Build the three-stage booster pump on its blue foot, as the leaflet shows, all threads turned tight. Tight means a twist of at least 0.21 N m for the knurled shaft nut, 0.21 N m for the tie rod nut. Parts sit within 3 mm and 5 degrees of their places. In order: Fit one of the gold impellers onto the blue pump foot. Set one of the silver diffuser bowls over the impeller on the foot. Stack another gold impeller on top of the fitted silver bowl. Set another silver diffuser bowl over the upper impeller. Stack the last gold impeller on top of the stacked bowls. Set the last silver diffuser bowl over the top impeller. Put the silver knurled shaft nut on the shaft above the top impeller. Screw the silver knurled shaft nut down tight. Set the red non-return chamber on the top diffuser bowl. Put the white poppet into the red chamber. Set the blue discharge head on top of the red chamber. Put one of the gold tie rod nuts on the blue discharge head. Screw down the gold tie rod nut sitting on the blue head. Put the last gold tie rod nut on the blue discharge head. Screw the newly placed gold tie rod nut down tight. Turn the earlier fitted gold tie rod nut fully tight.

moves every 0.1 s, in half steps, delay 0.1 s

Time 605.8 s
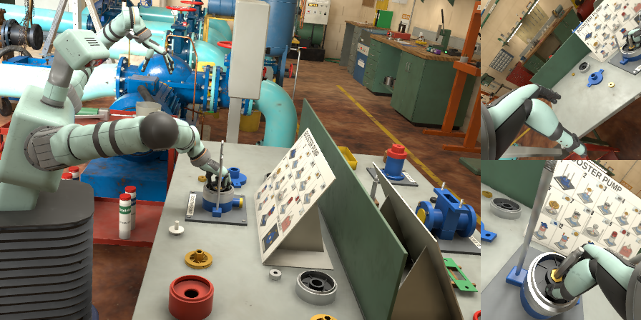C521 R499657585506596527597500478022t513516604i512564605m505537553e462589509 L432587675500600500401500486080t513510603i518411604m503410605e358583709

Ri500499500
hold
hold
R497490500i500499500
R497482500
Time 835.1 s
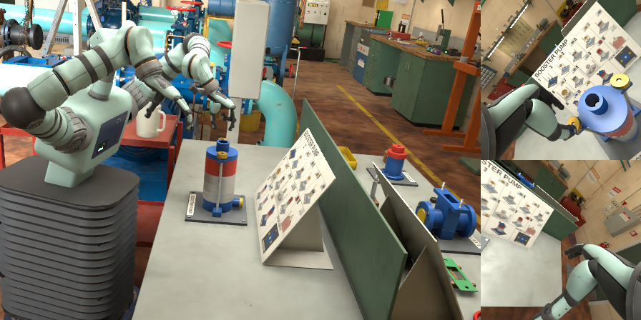C521 R466587519500600500589500454081t513477596i518600597m503601598e390579495 L498610598500600499400500493022t513485604i513437606m505463562e464559672

L498528510500486500500
L498534504
L498534504
L498528504
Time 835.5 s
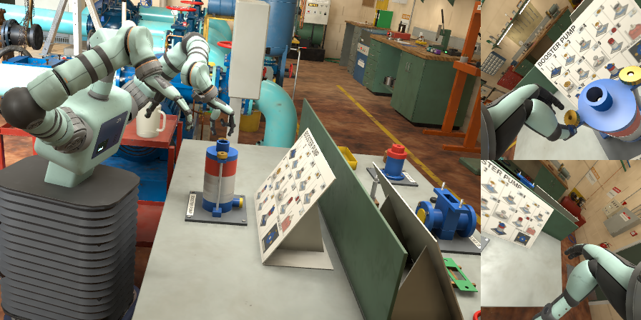C521 R466587519500600500589500454081t513477596i518600597m503601598e390579495 L498617600500600499402500482022t513485604i513437606m505463562e464560670

L497516503
hold
hold
hold
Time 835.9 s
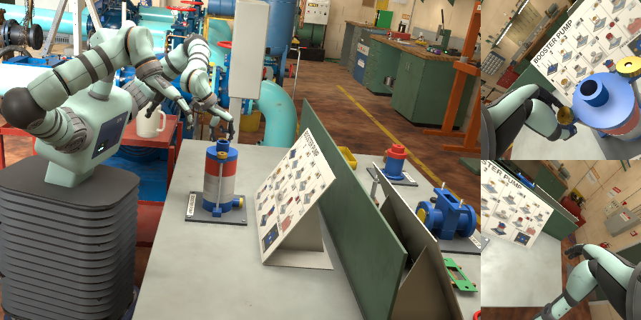C521 R466587519500600500589500454081t513477596i518600597m503601598e390579495 L498621601500600499402500482022t513485604i513436606m505463562e465561670

hold
L497498528502498499500
L494498549
L481498524
L473498483
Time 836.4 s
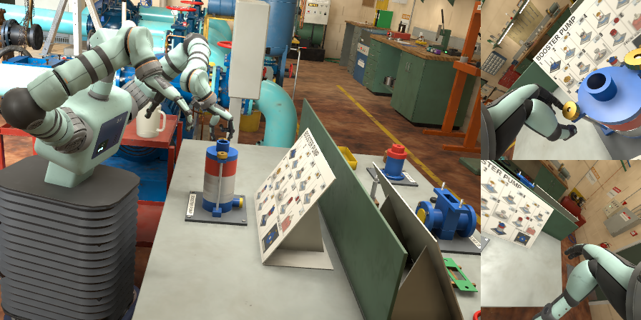C521 R466587519500600500589500454081t513477596i518600597m503601598e390579495 L497621606500600500402500482022t513485604i513437606m505463562e465560675

L484496456
L504498448
L522498454
L533496471500502500500i503512499
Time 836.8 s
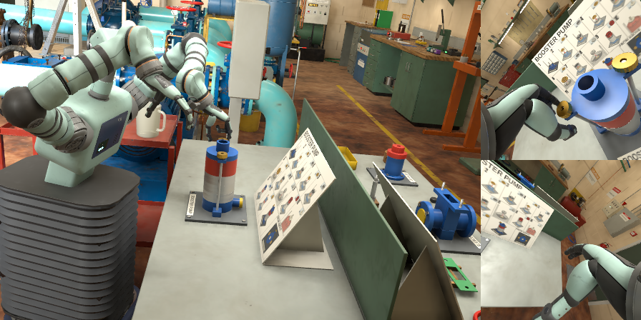C521 R466587520500600500589500454081t513477596i518600597m503601598e390579496 L495621599500600500402500481026t513485604i511428606m505463562e464560667

L535496502i501505499
L531498531i500501500
L513498551
L494496556
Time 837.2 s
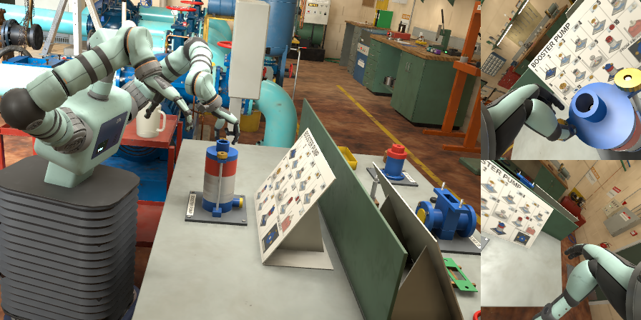C521 R466587519500600500589500454081t513477596i518600597m503601598e390579495 L503621598500600501402500482021t513485604i513438605m505463562e467563667

L475498549t492496500i500499500
L462498536t489492500
L458496506t493493499
L466498474t498498500
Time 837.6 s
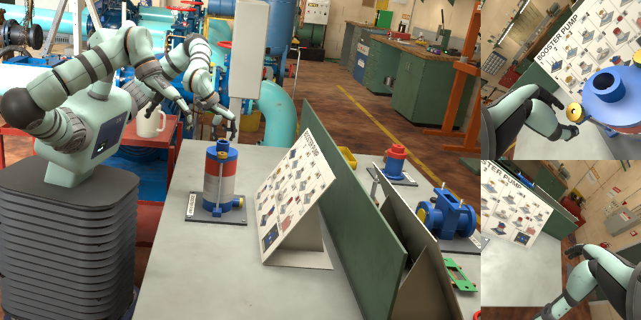C521 R466587519500600500589500454081t513477596i518600597m503601598e390579496 L498621607501600500402501482023t514486605i513437605m505463562e465560675

L482498453
L501498448t501501500
L522496454i502508500
L531498472i503513500
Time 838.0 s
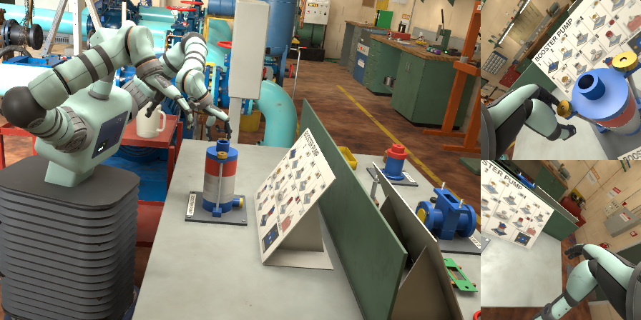C521 R466586520500600500589500454081t513477596i518600597m503601598e390579496 L495621600500600500402500481026t512484605i511427605m505463562e463559667

L517498512i501506500
L500498544i500501500
L495496541
hold
